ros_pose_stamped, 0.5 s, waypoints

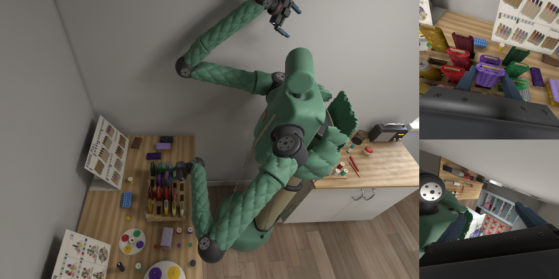R 113 -289 966, -82 -23 -52, -30 -60 74, 110. L 659 170 172, 80 12 -59, 15 -99 0, 55. Base. Camera 485 950 1462, -3 -65 -76, -99 -7 10
right_pose: {position: {x: 0.1130, y: -0.2889, z: 0.9655}, orientation: {x: 0.806, y: -0.331, z: -0.388, w: 0.299}}
right_gripper: {position: 0.1100}
left_pose: {position: {x: 0.6589, y: 0.1701, z: 0.1717}, orientation: {x: -0.888, y: -0.066, z: -0.453, w: 0.034}}
left_gripper: {position: 0.0548}
base: {forward: 0.0000, left: 0.0000, turn_left: 0.000}

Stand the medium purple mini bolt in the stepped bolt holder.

right_pose: {position: {x: 0.1131, y: -0.2890, z: 0.9655}, orientation: {x: 0.807, y: -0.329, z: -0.388, w: 0.300}}
left_pose: {position: {x: 0.6606, y: 0.1689, z: 0.1371}, orientation: {x: -0.889, y: -0.065, z: -0.453, w: 0.034}}
left_gripper: {position: 0.0449}
